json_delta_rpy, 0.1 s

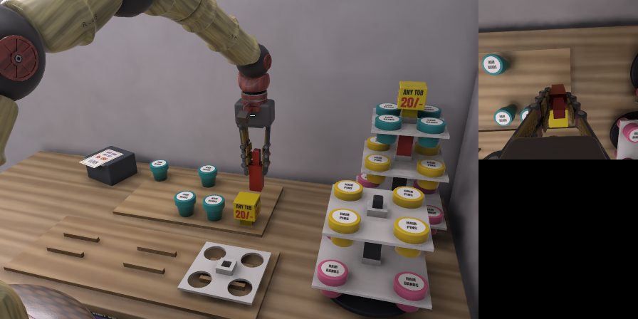R 758 -78 133, 1 -1 -100, 15 -99 1, 31. Base. Camera -122 -487 618, 80 42 -43, 45 -89 -4

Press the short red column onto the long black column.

{"arm": {"position": {"x": -4.0, "y": -7.5, "z": 22.8}, "rotation": {"roll": -0.5, "pitch": -0.1, "yaw": 0.1}, "grip": 0.15}}
